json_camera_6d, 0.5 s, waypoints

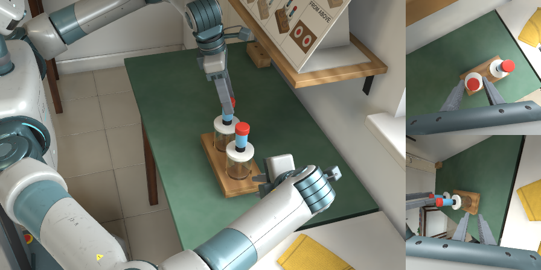R 130 117 1050, -21 8 98, 19 98 -4, 26. L 68 -86 1221, 26 74 62, -6 65 -75, 54. Base. Camera 1720, 1 -75 -66
{"right": {"position": [0.130, 0.117, 1.050], "rotation": [0.960, -0.177, 0.217, 0.190, 0.981, -0.044], "gripper": 0.026}, "left": {"position": [0.068, -0.086, 1.221], "rotation": [0.964, -0.158, -0.214, -0.060, 0.654, -0.754], "gripper": 0.054}, "base": [0.000, 0.000, 0.000]}

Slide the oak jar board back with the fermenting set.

{"right": {"position": [0.129, 0.116, 1.049], "rotation": [0.960, -0.177, 0.217, 0.191, 0.981, -0.044], "gripper": 0.026}, "left": {"position": [0.062, -0.104, 1.207], "rotation": [0.964, -0.159, -0.214, -0.060, 0.654, -0.754], "gripper": 0.054}, "base": [0.000, 0.000, 0.000]}
